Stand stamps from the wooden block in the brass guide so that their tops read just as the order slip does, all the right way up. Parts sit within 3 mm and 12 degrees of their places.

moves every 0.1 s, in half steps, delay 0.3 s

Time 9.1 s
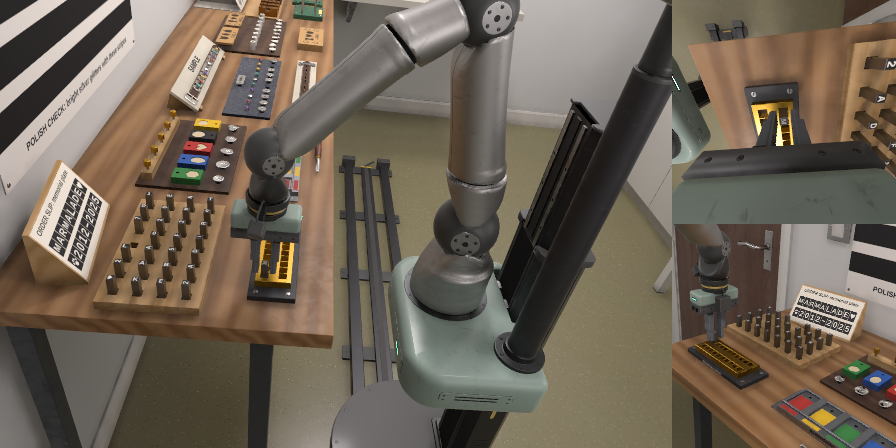C537 R487661426500600500400500500019e557547445

hold
hold
R500482500
R500464500
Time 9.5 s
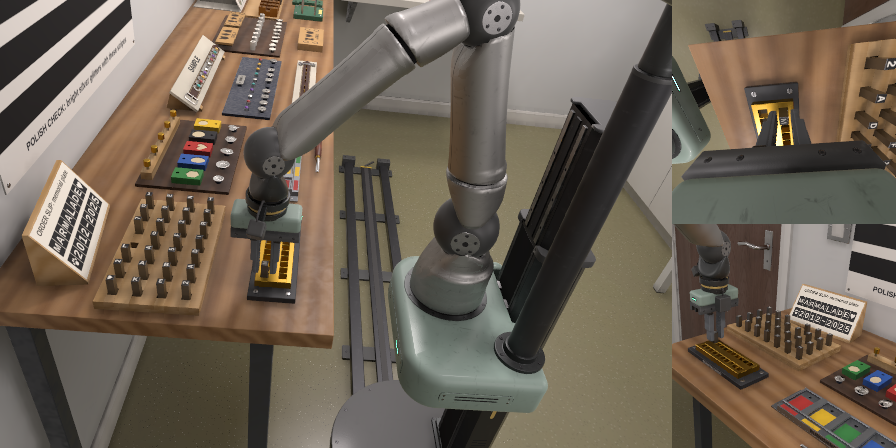C537 R487661426500600500400500500019e557547445

R496460499500508500500
R488468499500518500504
R472482497500530500500
R456494495500542500500
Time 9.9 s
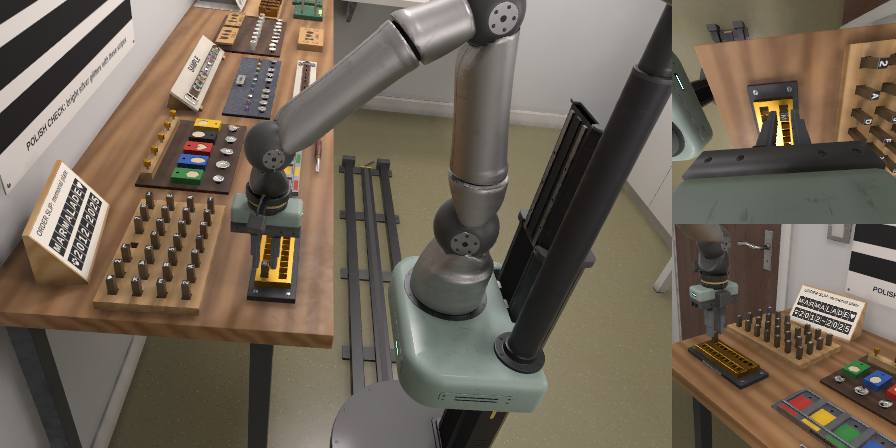C537 R487658426500600500400500500019e560546444

R438502493500554500500
R426500492500562500500
R422500491500568500500
R423500490500568500500
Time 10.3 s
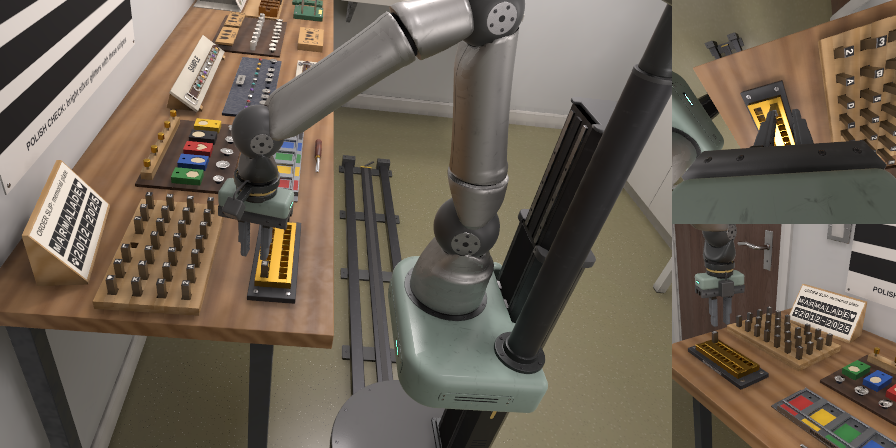C537 R481652425500600500403500522023e557547445

R423500490500568500500
R422502491500568500500
R423502493500568500500
R424502491500566503500
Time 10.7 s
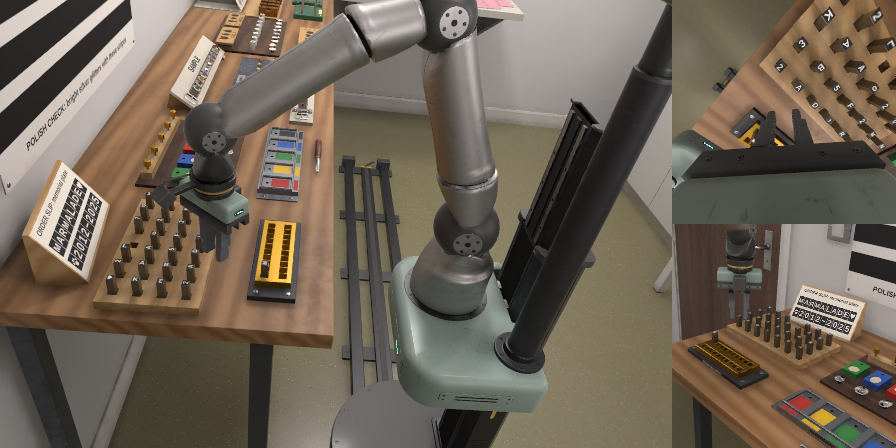C537 R464652423500600500425500567023e541551445

R432506491500558503500
R443510493500548500500
R458514496500534500500
R477516498500522500500
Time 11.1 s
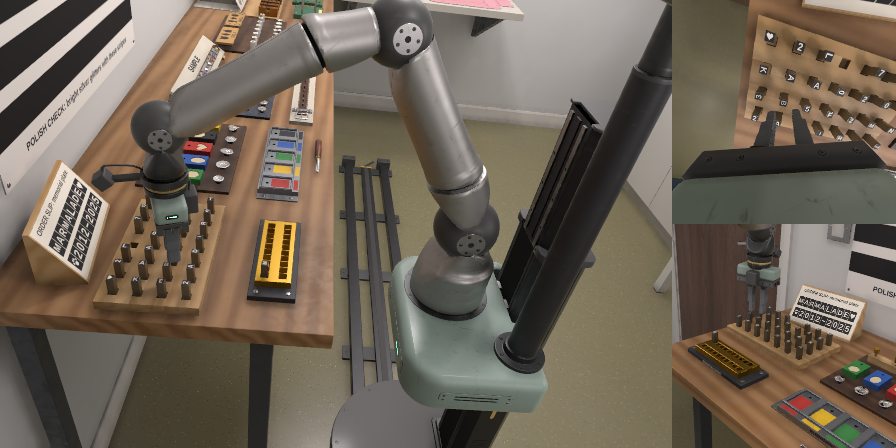C537 R449652422501600500463500593023e527558443

R490510500499512502500
hold
hold
R501500498
